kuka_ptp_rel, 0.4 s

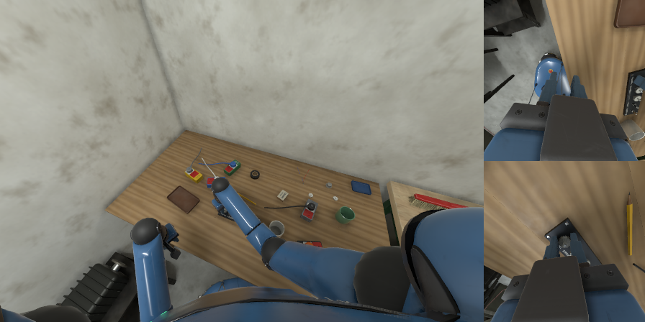R joints -31 18 81 0 -100 -2, 480 24 31, 0 0 -100, 55 -84 0, 25. L joints 8 -17 135 0 -112 27, 332 248 112, 12 1 -99, 56 -83 6, 30. Torso joints 758. Base. Camera 107 -12 831, 65 -10 -75, -15 -99 0

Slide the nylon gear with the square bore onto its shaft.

R: PTP_REL {A1 0.01, A2 -0.02, A3 -0.25, A4 -0.02, A5 0.29, A6 -0.02}
R: GRIP(39.7)
L: GRIP(29.5)
